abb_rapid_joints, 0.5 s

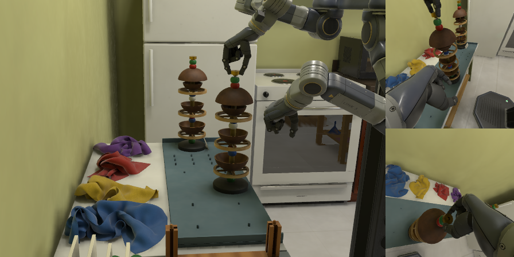R joints -4 106 -92 84 72 -105 111, 470 56 406, 0 0 -100, 88 -47 0, 12, tips 14 28 124, 15 65 125, 6 44 64, -10 42 57, -22 41 51. L joints 85 38 -72 108 81 -96 -22, 354 218 253, -29 -31 -91, -72 70 0, 19, tips 15 -23 125, 16 -71 125, 6 -43 74, -10 -40 66, -22 -39 60. Torso joints 735. Base. Camera 747 1347 601, -11 -95 -28, -99 11 1
T_ROB_R: MoveAbsJ [-4.5,106.1,-91.5,84.0,71.8,-105.4,111.3], vmax, fine, tool0;
T_ROB_R: g_MoveTo 12.2;
T_ROB_R: Set_thumb [14.2,27.7,124.0];
T_ROB_R: Set_index [15.4,65.5,125.5];
T_ROB_R: Set_middle [6.4,44.4,63.7];
T_ROB_R: Set_ring [-10.2,41.7,56.6];
T_ROB_R: Set_little [-21.6,41.2,51.5];
T_ROB_L: MoveAbsJ [85.3,37.7,-71.9,108.1,81.3,-96.4,-22.2], vmax, fine, tool0;
T_ROB_L: g_MoveTo 19.4;
T_ROB_L: Set_thumb [14.8,-22.7,124.8];
T_ROB_L: Set_index [15.5,-71.2,125.5];
T_ROB_L: Set_middle [6.4,-43.1,73.8];
T_ROB_L: Set_ring [-9.7,-40.2,66.0];
T_ROB_L: Set_little [-21.6,-38.9,59.6];
Set_torso [734.8];
Set_base [0.0,0.0,0.0];

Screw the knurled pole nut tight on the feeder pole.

T_ROB_R: MoveAbsJ [4.2,106.3,-88.7,93.1,69.2,-93.0,93.6], vmax, fine, tool0;
T_ROB_R: g_MoveTo 19.6;
T_ROB_R: Set_thumb [14.3,22.6,124.1];
T_ROB_R: Set_index [16.2,69.8,125.9];
T_ROB_R: Set_middle [6.4,44.2,65.1];
T_ROB_R: Set_ring [-9.3,41.0,57.7];
T_ROB_R: Set_little [-21.5,41.1,52.6];
T_ROB_L: MoveAbsJ [85.2,37.7,-71.8,108.2,81.3,-96.3,-22.0], vmax, fine, tool0;
T_ROB_L: g_MoveTo 19.3;
T_ROB_L: Set_thumb [14.7,-22.8,124.8];
T_ROB_L: Set_index [15.5,-71.0,125.4];
T_ROB_L: Set_middle [6.3,-43.1,73.7];
T_ROB_L: Set_ring [-9.8,-40.2,66.0];
T_ROB_L: Set_little [-21.5,-38.8,59.7];
Set_torso [733.8];
Set_base [0.0,0.1,0.0];
